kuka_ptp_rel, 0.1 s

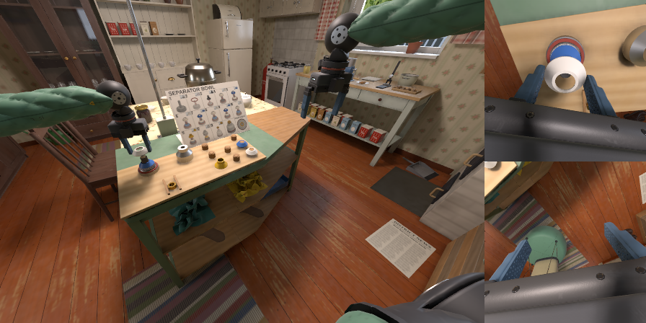R joints -15 126 23 119 123 -78 37, 602 -399 1054, 0 0 -100, 0 -100 0, 110. L joints 103 51 -98 106 -82 89 -126, 755 257 901, 0 0 -100, 0 -100 0, 59. Torso joints 488. Camera 140 -20 1262, 77 -18 -62, -23 -97 0

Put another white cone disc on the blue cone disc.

L: PTP_REL {A1 -0.87, A2 0.05, A3 -0.23, A4 0.14, A5 -0.77, A6 -0.73, A7 0.09}
L: GRIP(53.2)
